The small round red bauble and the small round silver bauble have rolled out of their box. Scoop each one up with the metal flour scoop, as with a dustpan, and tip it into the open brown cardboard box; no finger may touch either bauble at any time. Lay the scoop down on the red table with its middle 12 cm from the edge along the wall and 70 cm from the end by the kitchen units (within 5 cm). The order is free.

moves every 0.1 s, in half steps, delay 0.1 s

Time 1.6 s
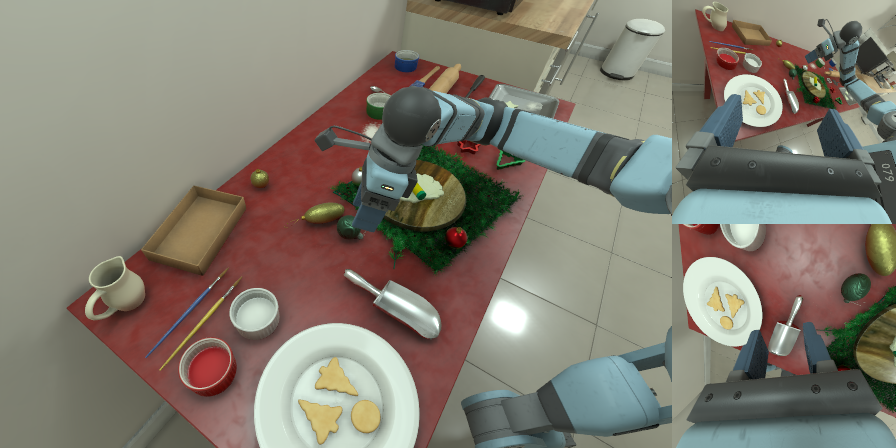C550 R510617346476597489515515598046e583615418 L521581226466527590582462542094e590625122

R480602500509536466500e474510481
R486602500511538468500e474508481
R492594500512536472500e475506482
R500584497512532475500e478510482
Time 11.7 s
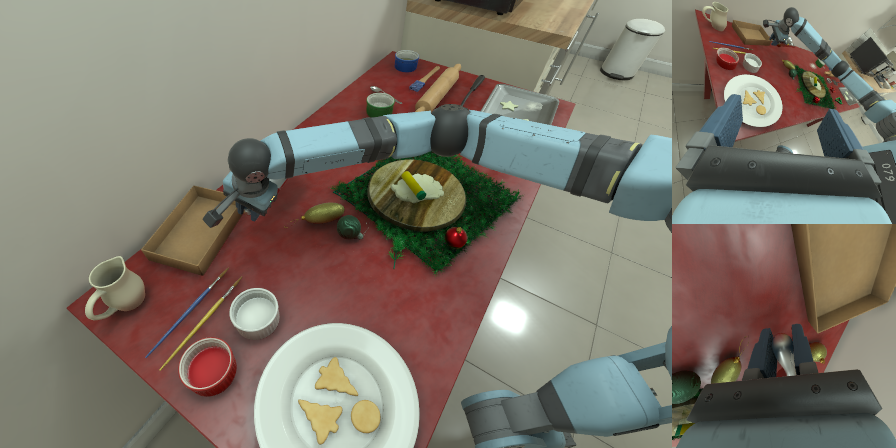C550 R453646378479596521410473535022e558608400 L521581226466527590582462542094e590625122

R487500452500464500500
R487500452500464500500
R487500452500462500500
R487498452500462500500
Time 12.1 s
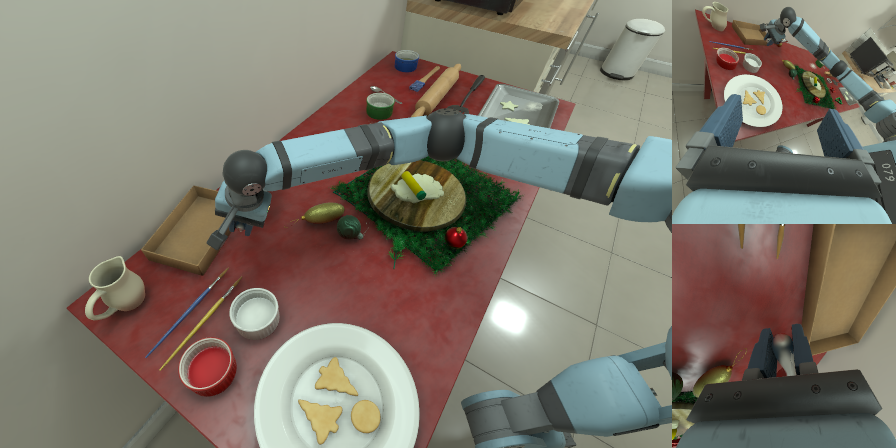C550 R450646367474596513404473508022e555609397 L521581226466527590582462542094e590625122

R487498452500464500500
R487500452501464501500
R487500452501462501500
R487500452500462500500
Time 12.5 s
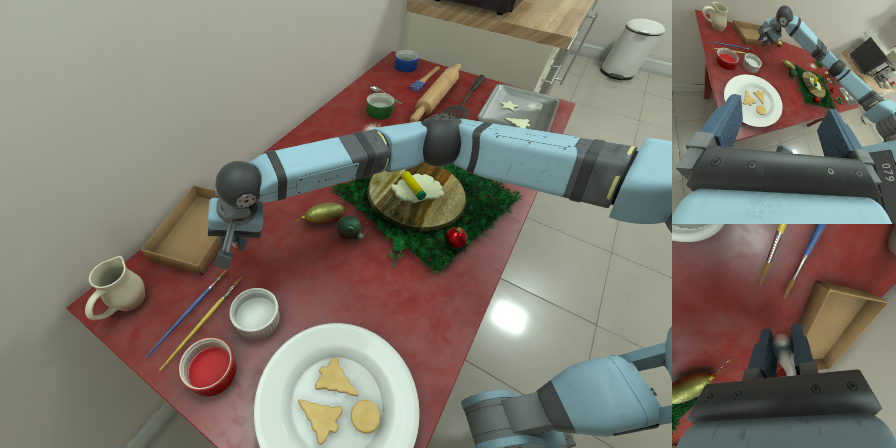C550 R447646356471595505406472480022e552609394 L521581226466527590582462542094e590625122

R487500452499464499500
R487500454496466498500
R490498466489474494500
R492496483480484488500
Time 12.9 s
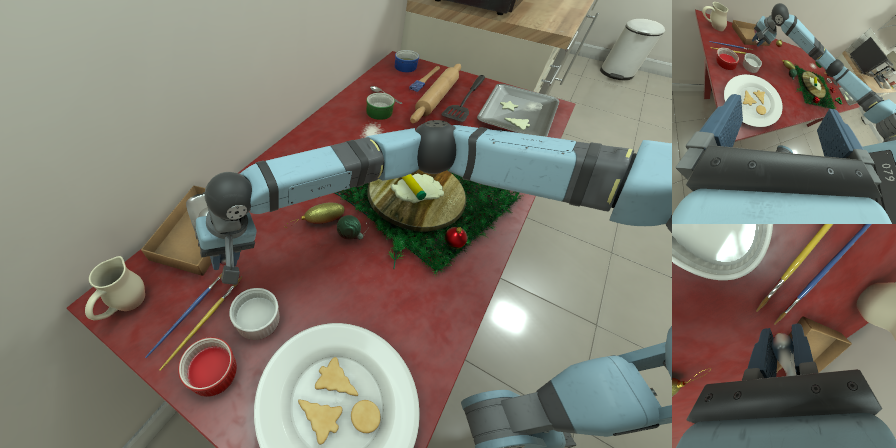C550 R444647346471596495415472455022e549610389 L521581226466527590582462542094e590625122

R494492494475492485500
R496488504474498484500
R494482511474500484500
R491478514474500484500
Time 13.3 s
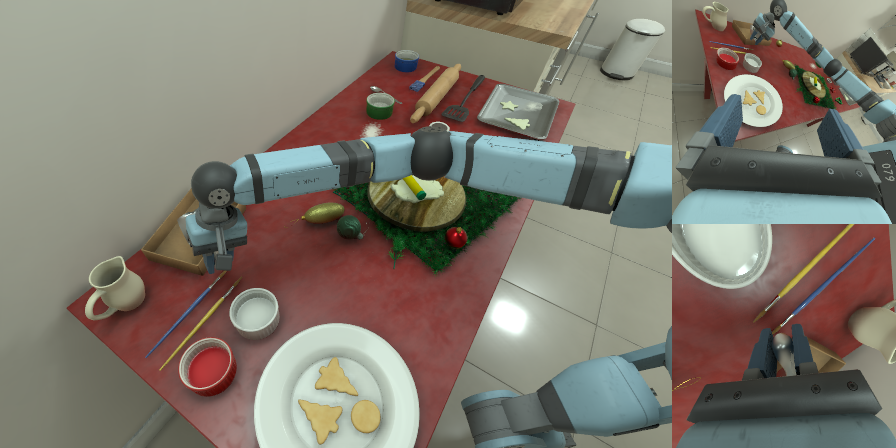C550 R443645344483596476416473453022e546610385 L521581226466527590582462542094e590625122

R491474517475502482500
R491470514475502482500
R496460507472500482500
R501454499471500481500
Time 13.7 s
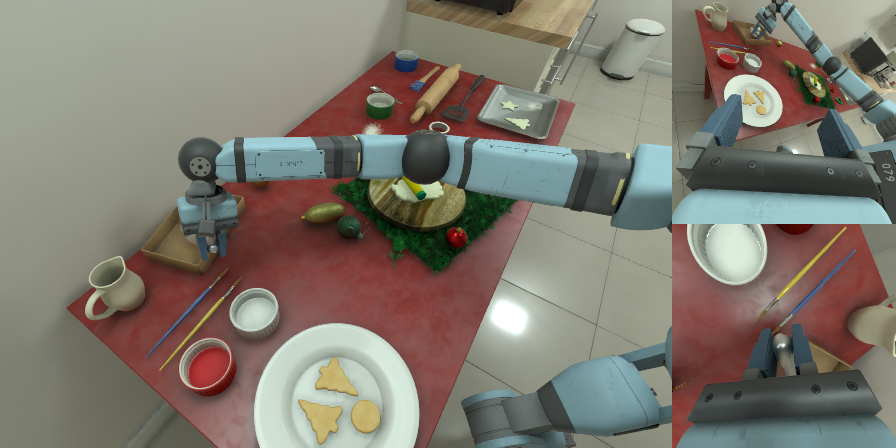C550 R441640347496590457412476459022e542608379 L521581226466527590582462542094e590625122

R503450494471500481500
R504454493472500482500
R503462494479500487500
R503474497486500491500
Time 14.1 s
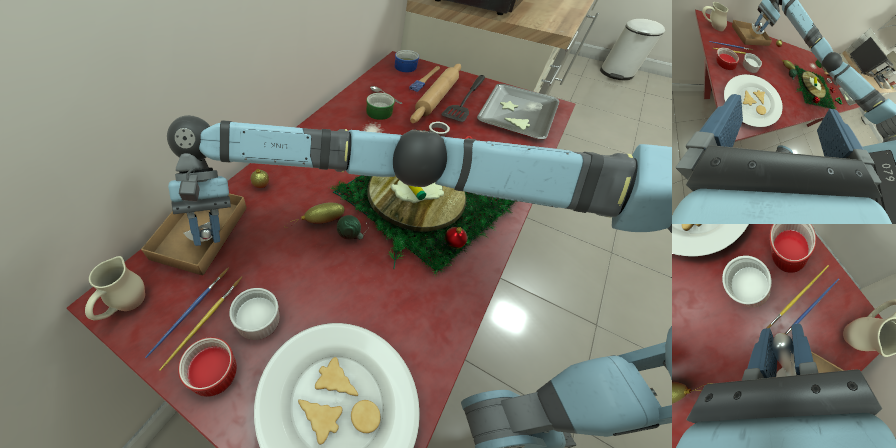C550 R442629346508578437409480464022e538603372 L521581226466527590582462542094e590625122

R501486499492500494500
hold
hold
hold
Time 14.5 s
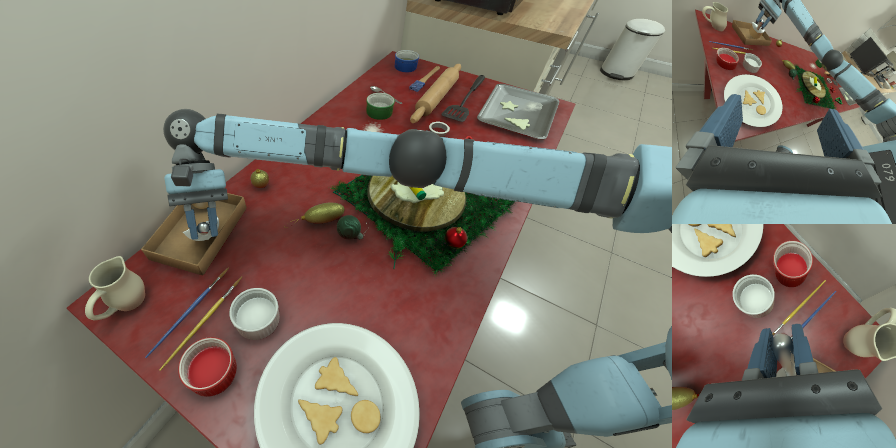C550 R442626346512572432408483466022e536600369 L521581226466527590582462542094e590625122

R500498500
R500494500 L500496500
R500486500e500488500 L500486500e500488500
R500476500e500476500 L500476500e500476500
R500468500e500466500 L503468500e501468499
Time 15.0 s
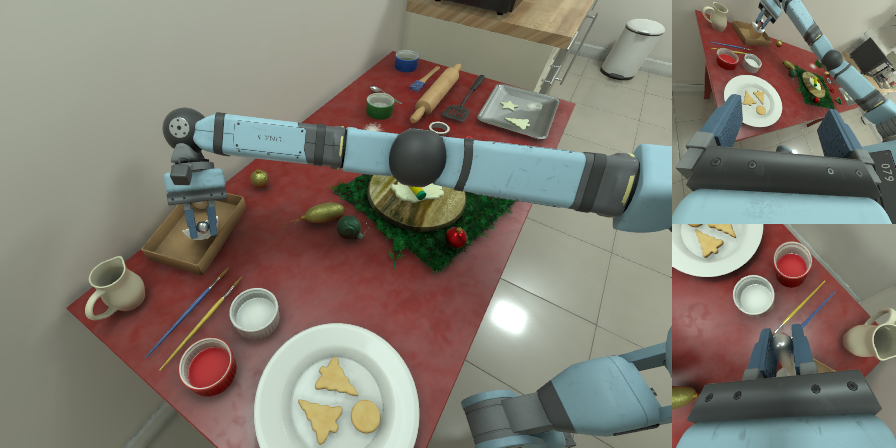C550 R442625346512572432408483465022e536599369 L521580226466527590582462542094e590624122

R500460500e500462500 L501462499e500462500
R500452500e501456501 L500454500e497456500
R500448500e500456503 L500450500e496454501
R501458501e500462500 L500458500e499460501
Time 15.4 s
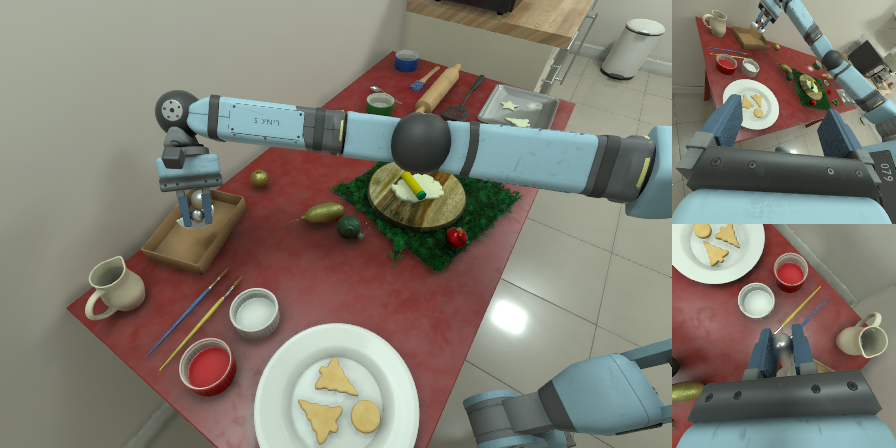C550 R442616345512572432408482465022e536591370 L521571226466527590582462542094e590616122

R500462500e500460500 L500460500e500460500
R500460500e500458500 L500460500e500460500
R500456500e500458500 L500458500e500458500
R500458500e500458500 L500458500e500458500
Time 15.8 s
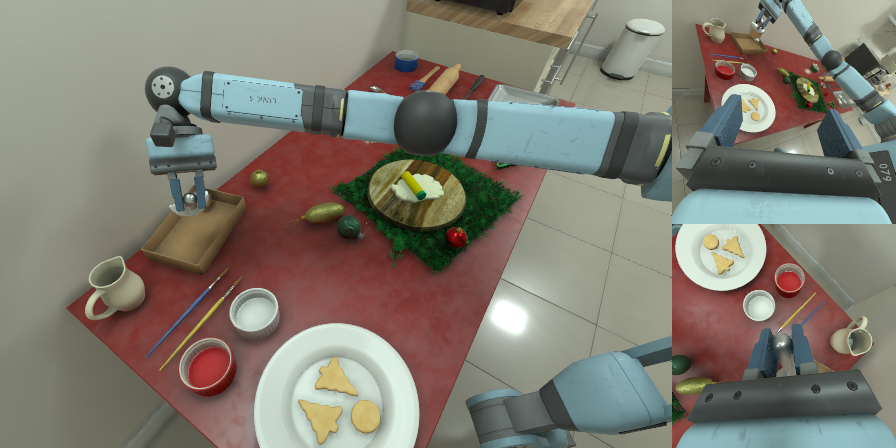C550 R442606346512572432408483465022e536582370 L521561226466527590582462542094e589606122

R500462500e500460500 L500460500e500460500
R500460500e500460500 L500460500e500460500
R500456500e500458500 L500458500e500458500
R500456500e500458500 L503458500e500458500
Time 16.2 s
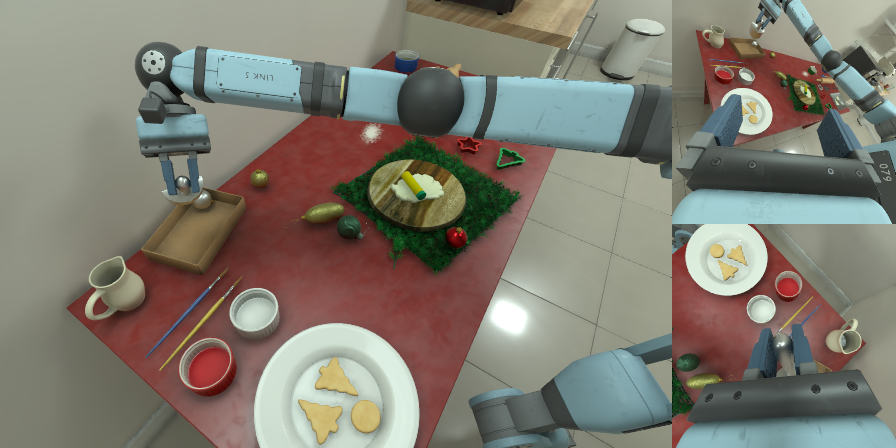C550 R442597346512572432408483465022e536573370 L521552226466527590582462542094e589597122

R500458500e500460500 L501458499e500460500
R500460500e500460500 L500460500e500460500
R500460500e501458501 L500460500e500458500
R500458500e501458501 L500460500e500458500
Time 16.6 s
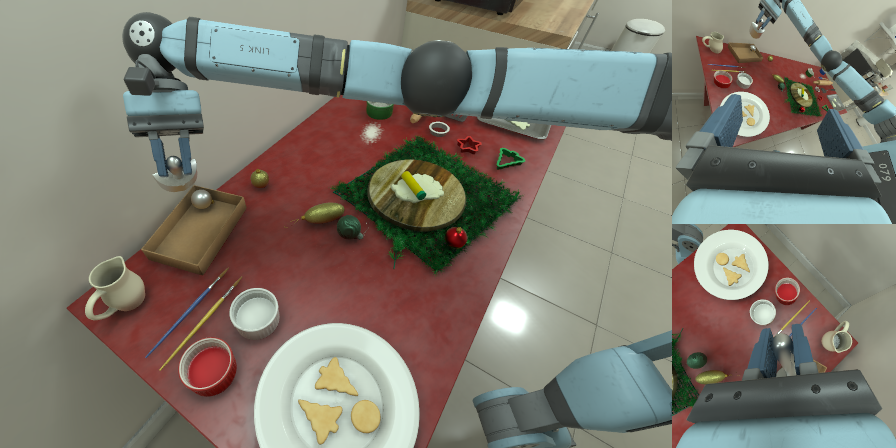C550 R442588346512572432408482465022e536564369 L521543226466527590582462542094e589588122

R501460501e500460500 L500462500e500460500
R500458500e500458500 L500460500e500460500
R500460500e500460500 L500460500e500460500
R500458500e500460500 L500458500e500460500
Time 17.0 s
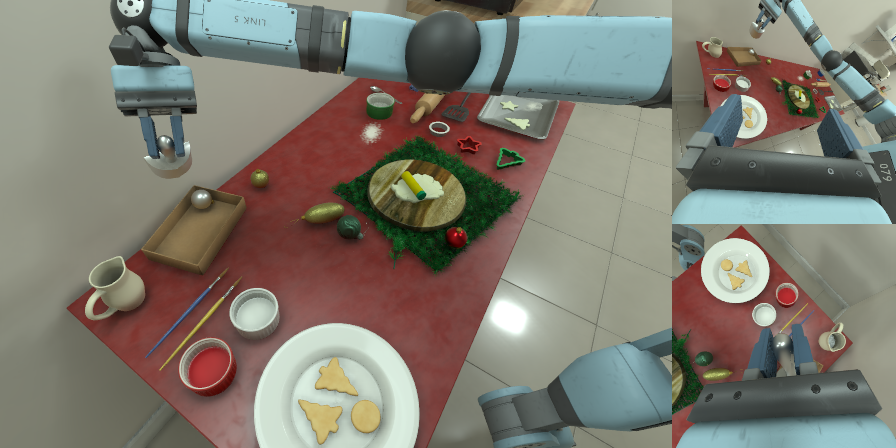C550 R442579346512572432408482465022e536554370 L521534226466527590582462542094e589579122

R500460500e500460500 L500458500e500460500
R500460500e500460500 L500462500e500462500
R500460500e500460500 L500462500e500462500
R500462500e500460500 L500462500e501462499
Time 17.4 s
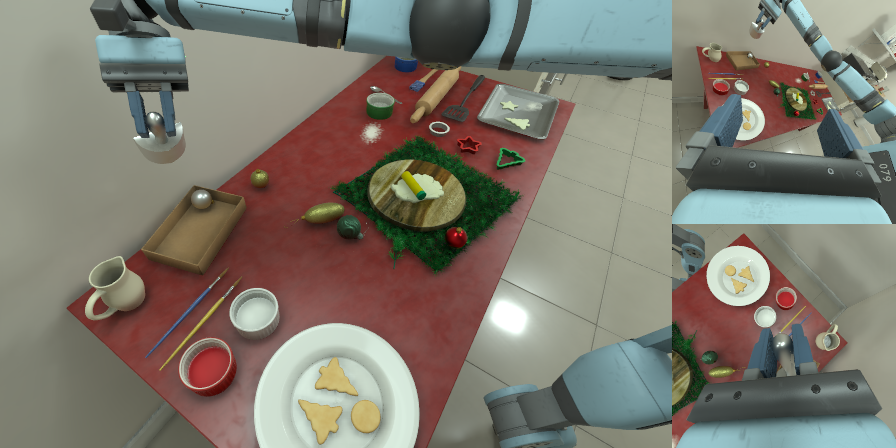C550 R442570346512572432408482465022e536546369 L521525226466527590582462542094e589570122

R500466500e500462500 L501466499e503462500
R500474500e500468500 L501474499e504470499
R500482500e500480500 L500484500e503480500
Re501490501
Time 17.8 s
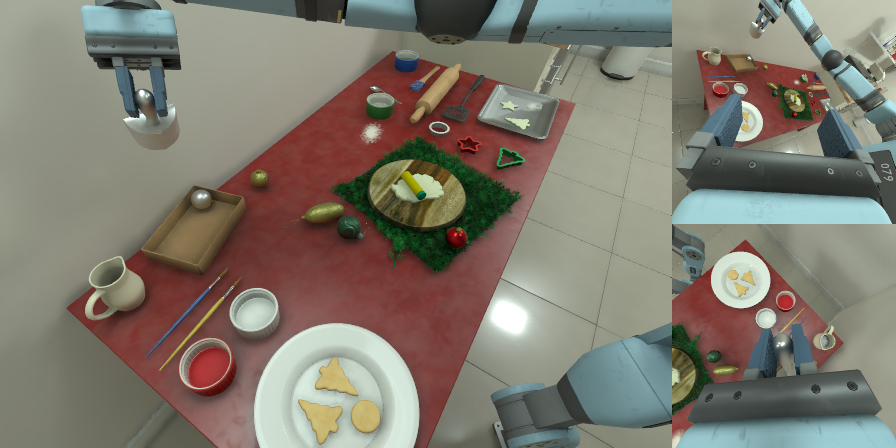C550 R442563346512572432408482466022e536537369 L521518226466527590582462542094e590562122

R500498500 L500498500
L500498500
hold
hold
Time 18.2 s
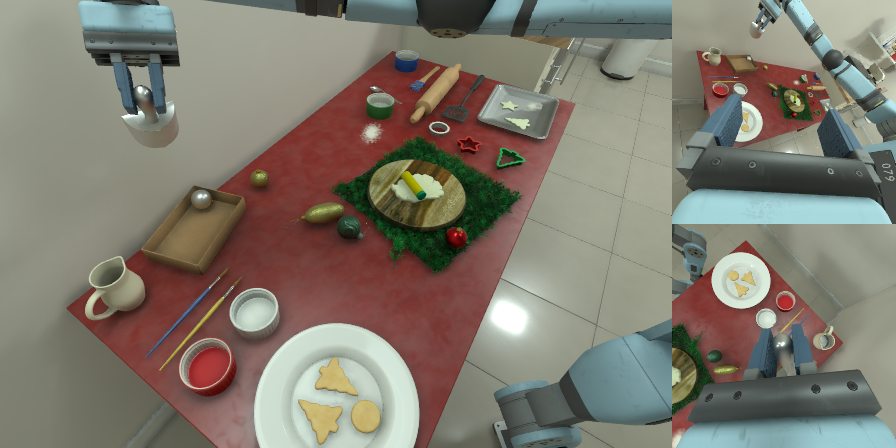C550 R442562346512572432408482466022e536536370 L521517226466527590582462542094e590561122

R518508496501500501500
R543520490503502503500
R567532486503504503500
R584538481503506503500
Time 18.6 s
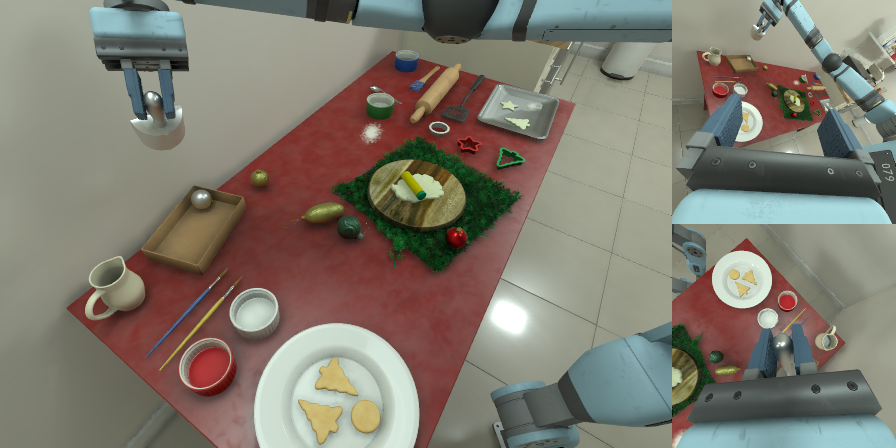C550 R446564344510573433408482466022e541542377 L521517226466527590582462542094e590561122

R594542477503506503500
R597544474504506504500
R597544474504506504500
R598544476506506503500
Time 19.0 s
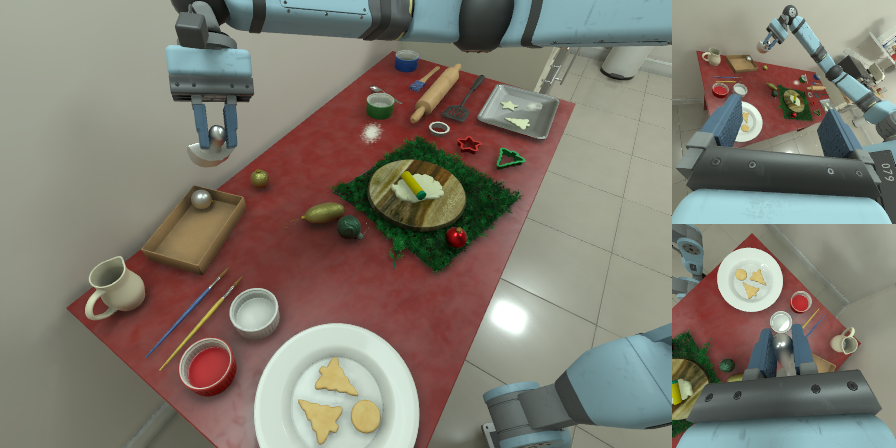C550 R465574340505576435407480470022e558554397 L521517226466527590582462542094e590561122

R598546476506506503500
R598546476506504503500
R595546475506504503500
R595546475506506503500
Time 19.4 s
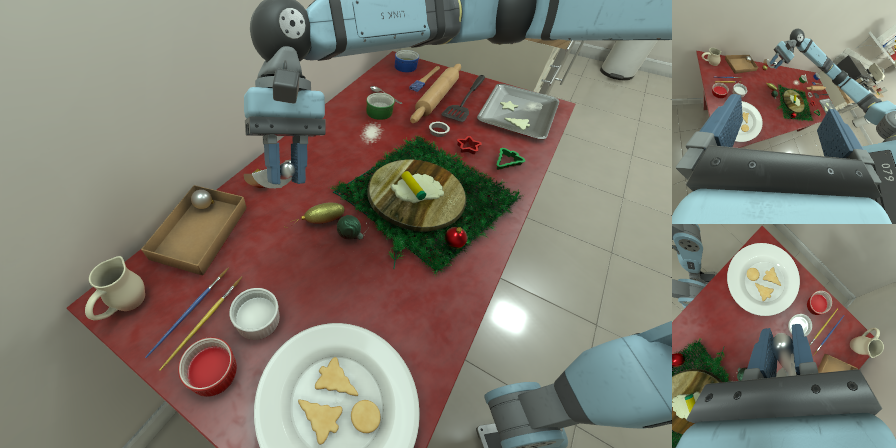C550 R487584334500579438406479473022e574555411 L521517226466527590582462542094e590561122

R597546477506506503500
R598546476506506503500
R595544475506506503500
R595544475506506503500
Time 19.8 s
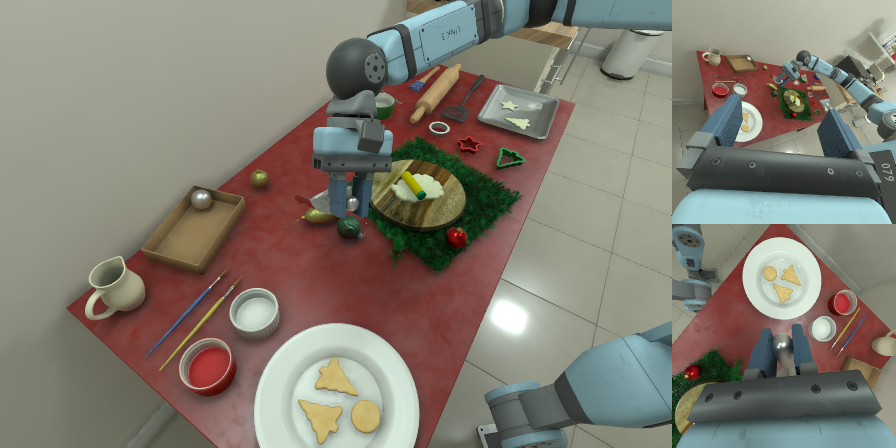C550 R508594329495581442406477476022e587552420 L521517226466527590582462542094e590561122

R595546475506506503500
R595546475506506503500
R597546477504506502500
R595544478506506503500
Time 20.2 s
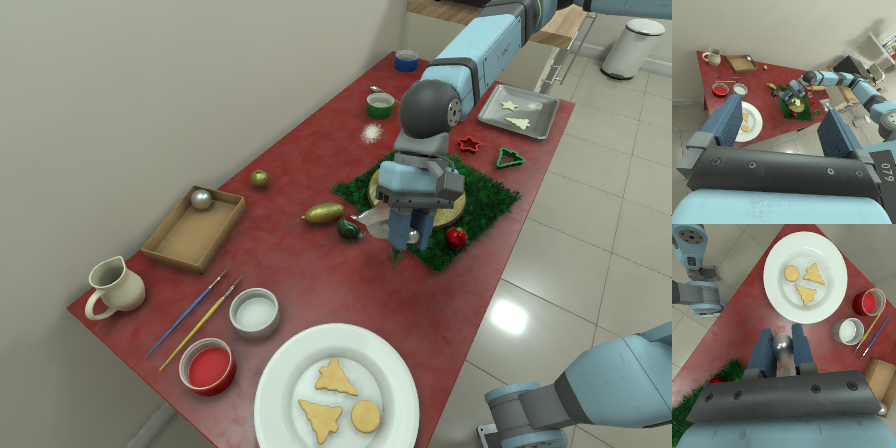C550 R529604324490583445405476480022e596547425 L521517226466527590582462542094e590561122

R594544477506504503500
R594544477507506502500
R594544477507506502500
R594544477506506503500
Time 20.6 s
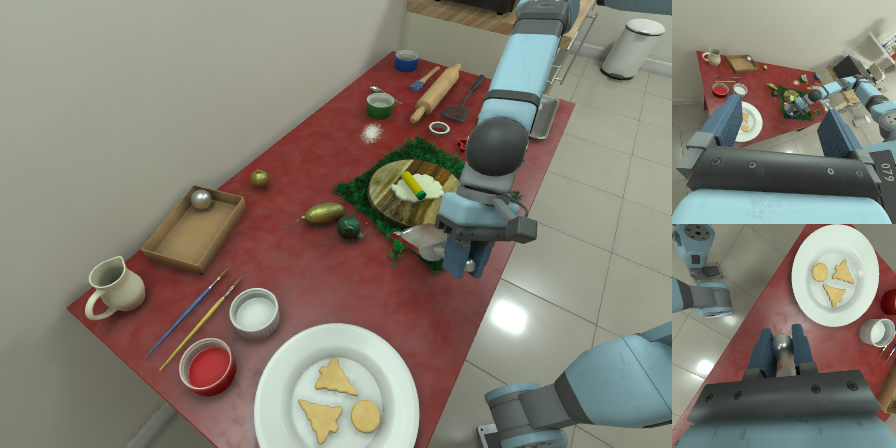C550 R550614319486585449405475484022e601546427 L521517226466527590582462542094e590561122

R594546480506506503500
R595548487506504503500
R590548502504502502500
R583546515503502500500
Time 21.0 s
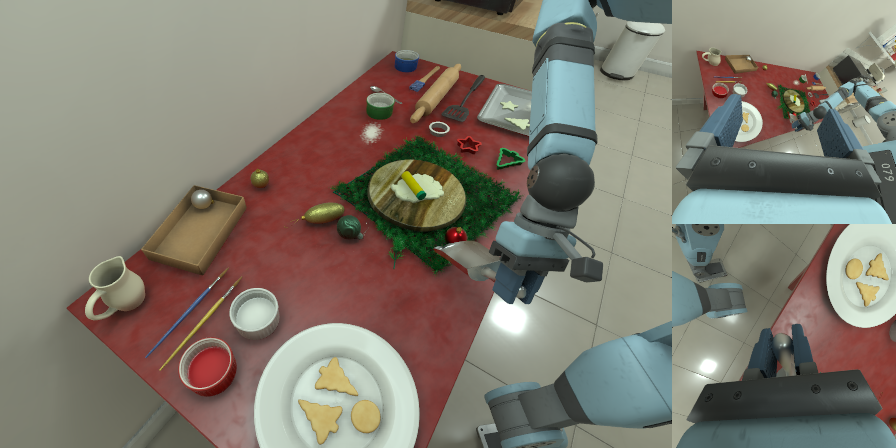C550 R571625315482587453405473487022e605551427 L521517226466527590582462542094e590561122

R566538520
R545528518
R522514509
hold
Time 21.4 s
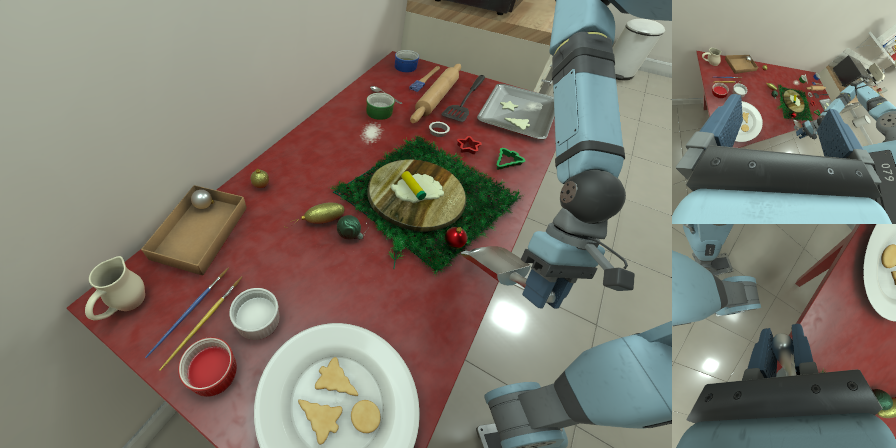C550 R586633318482587454405473487022e611551429 L521517226466527590582462542094e590561122

hold
hold
hold
R495510515503500500500
R492520527
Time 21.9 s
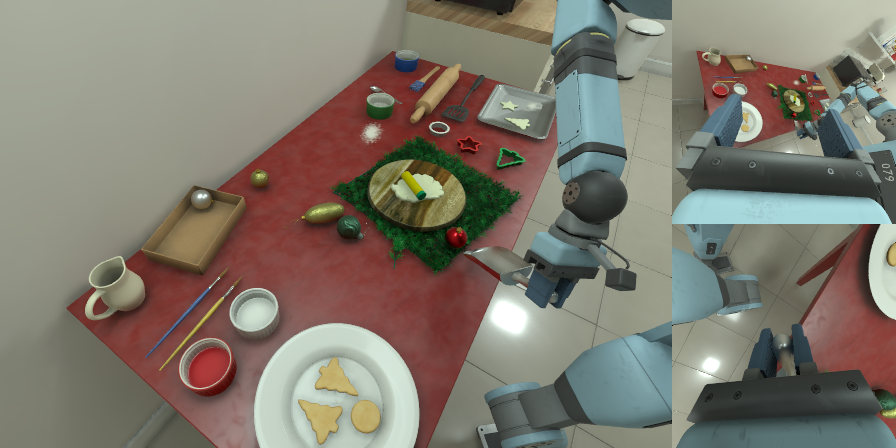C550 R586634318482587454405473487022e611551429 L521517226466527590582462542094e590561122

R494516528
R494510525
R494504520
R495502515503498500500
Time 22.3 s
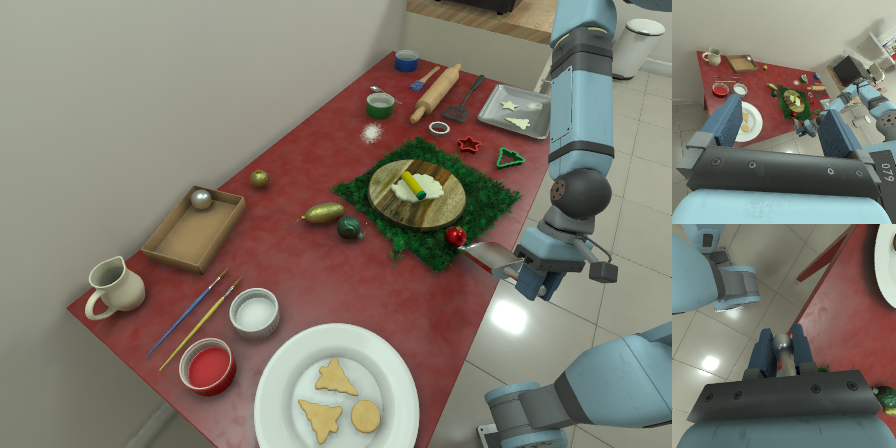C550 R585637324482587455405473487022e611547430 L521517226466527590582462542094e590561122

R495502515503494500500
R495502518500492500500
R495502521500490500500
R495502521500488500500
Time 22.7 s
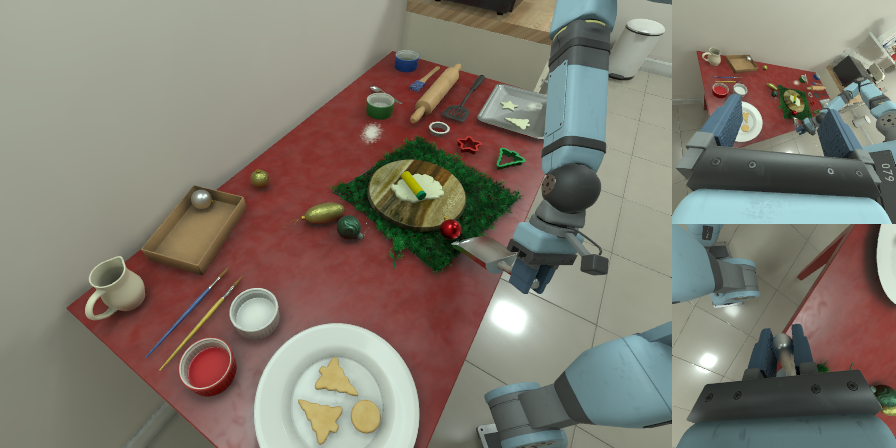C550 R584638328483588455405473483022e610543430 L521517226466527590582462542094e590561122

R494504520
R494506520
R494504520
R491504520500500500500
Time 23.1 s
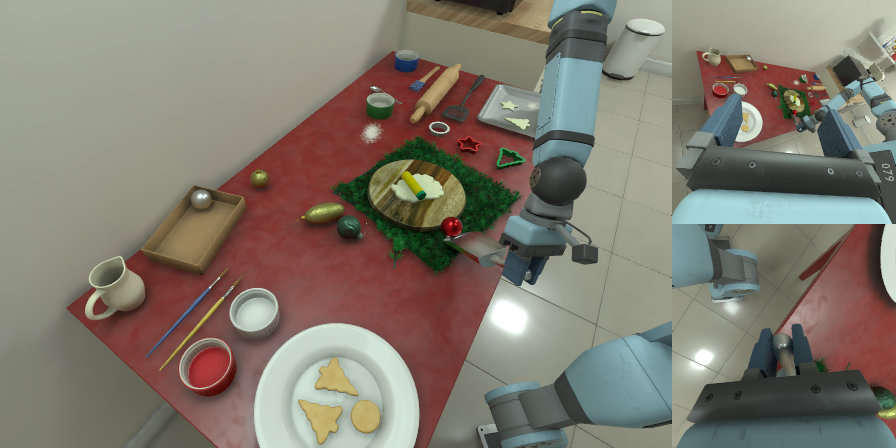C550 R583639332486588454406473478022e610539431 L521517226466527590582462542094e590561122

R491506520501500501500
R494512517506500503500
R498524507513500505500
R501534499520500506500
